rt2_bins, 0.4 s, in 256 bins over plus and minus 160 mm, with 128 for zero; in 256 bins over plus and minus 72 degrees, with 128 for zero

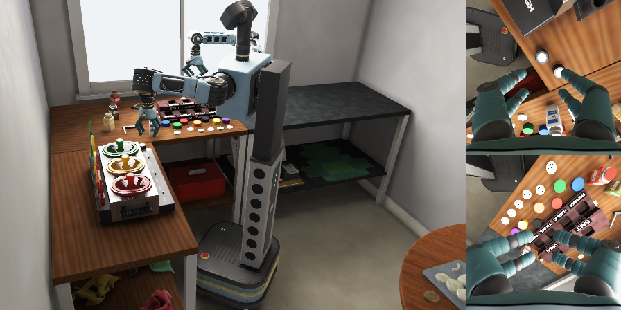R 418 -281 279, -1 0 -100, 100 -1 -1, 24, tips 19 -20 109, 19 20 109, -19 20 109, -19 -20 109. L 476 99 106, 0 0 -100, 97 23 0, 51, tips 19 34 131, 19 -33 131, -19 -33 131, -19 33 131. Base. Camera -528 1615 1013, 30 -82 -49, -92 -38 6

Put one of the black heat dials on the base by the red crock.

0 128 128 128 128 128 128 200 128 128 128 128 128 128 128 128 128 128 128 128 159 113 119 128 128 128 138 128 128 128 128 128 128 128 128 128 128 128 128 128 128 128
